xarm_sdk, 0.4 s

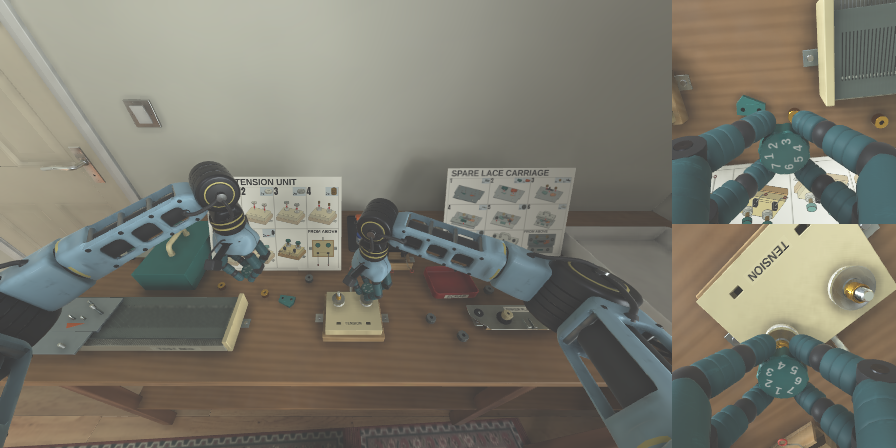R 467 -79 107, 0 0 -100, 66 75 0, 7, tips 19 -12 131, 19 11 131, -19 15 131, -19 -15 131. L 464 201 183, 0 -1 -100, 12 99 -1, 9, tips 19 13 131, 19 -13 130, -19 -13 131, -19 15 131. Base. Head 0 40. Camera 139 1 597, 76 0 -65, 0 -100 0
right.set_servo_cartesian([466.7, -78.6, 106.8, -180.0, -0.1, 138.8])
right.set_gripper_position(56)
right.move_thumb(18.9, -12.5, 130.8)
right.move_index(18.6, 11.1, 130.9)
right.move_middle(-18.6, 14.5, 130.7)
right.move_ring(-18.6, -14.6, 131.0)
left.set_servo_cartesian([463.9, 201.2, 183.3, -179.7, -0.1, 173.0])
left.set_gripper_position(72)
left.move_thumb(18.5, 12.6, 131.1)
left.move_index(18.6, -13.0, 130.5)
left.move_middle(-18.6, -13.5, 130.8)
left.move_ring(-18.6, 14.9, 130.6)
base.move(0.0, 0.0, 0.0)
head.move(0.0, 40.1)

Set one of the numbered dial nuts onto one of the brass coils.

right.set_servo_cartesian([466.6, -78.5, 97.8, -179.9, -0.1, 138.8])
right.set_gripper_position(0)
right.move_thumb(18.7, -10.9, 129.6)
right.move_index(18.6, 7.7, 129.6)
right.move_middle(-18.6, 9.9, 129.2)
right.move_ring(-18.6, -9.6, 129.2)
left.set_servo_cartesian([463.9, 201.0, 183.4, -179.6, -0.1, 173.0])
left.set_gripper_position(0)
left.move_thumb(18.8, 10.3, 129.7)
left.move_index(18.6, -9.8, 129.4)
left.move_middle(-18.6, -8.9, 129.2)
left.move_ring(-18.6, 10.3, 129.0)
base.move(0.0, -0.2, 0.0)
